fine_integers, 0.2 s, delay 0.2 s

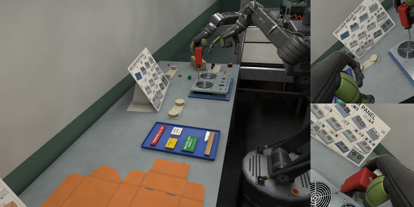R 594 19 239, 1 2 -100, 99 12 1, 35, tips 15 21 124, 22 72 125, 5 72 125, -10 43 55, -22 42 51. L 403 267 329, -1 -1 -100, -100 1 1, 61, tips 14 -6 125, 19 -31 88, 4 -132 119, -9 -33 68, -19 -34 62. Base. Camera 315 1497 690, 33 -82 -47, -94 -34 -7
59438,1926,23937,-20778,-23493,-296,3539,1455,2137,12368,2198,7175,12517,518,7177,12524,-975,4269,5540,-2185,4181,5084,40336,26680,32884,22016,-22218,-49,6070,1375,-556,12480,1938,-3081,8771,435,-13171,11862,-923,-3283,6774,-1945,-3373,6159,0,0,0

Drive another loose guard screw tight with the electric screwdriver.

58931,1779,25330,-20884,-23395,-265,2025,1803,6425,10575,2129,4829,11740,494,5112,11668,-1004,4202,5592,-2124,4119,5114,40335,26683,32885,22020,-22222,-49,6091,1383,-528,12479,1937,-3076,8759,436,-13167,11866,-972,-3263,6710,-1838,-3384,6210,-1,3,-1
